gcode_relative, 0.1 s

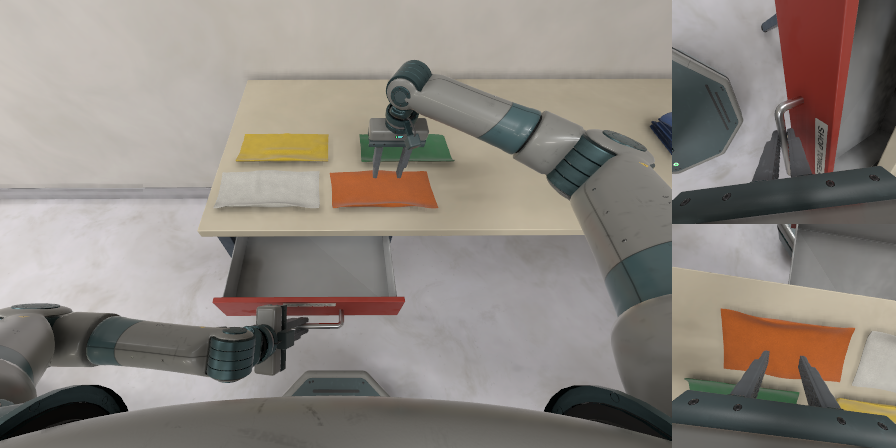R 681 -141 883, 10 0 -99, 0 100 0, 54. L 320 85 701, 40 -35 -85, 90 1 43, 14. Base. Head 0 55. Camera 128 -1 1430, 57 0 -82, 0 -100 0

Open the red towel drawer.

T2 G91 G1 X-2.0 Y0.0 Z0.0 A0.0 B0.0 C0.0 S7.1
